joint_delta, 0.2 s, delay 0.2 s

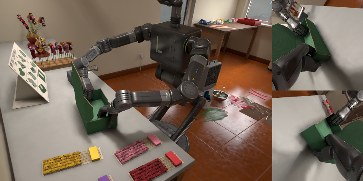R joints 72 35 -75 71 98 -57 -71, 586 -139 790, 25 -2 -97, -3 100 -3, 3, tips 17 38 123, 20 57 124, 5 54 123, -12 50 120, -27 55 109. L joints 65 26 -54 60 88 -73 -84, 605 136 795, 26 -2 -97, 17 98 3, 4, tips 17 -37 122, 24 -55 123, 4 -57 123, -13 -58 121, -28 -58 109. Torso joints 244. Base. Camera 1010 791 1439, -57 -65 -50, -77 64 6

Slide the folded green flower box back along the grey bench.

R496500502501501503492497t499505498i500497499m500500499r500500500l500500500 L495493499494497508498496t500496498i499502499m500500500r500500500l500500500 B500500500
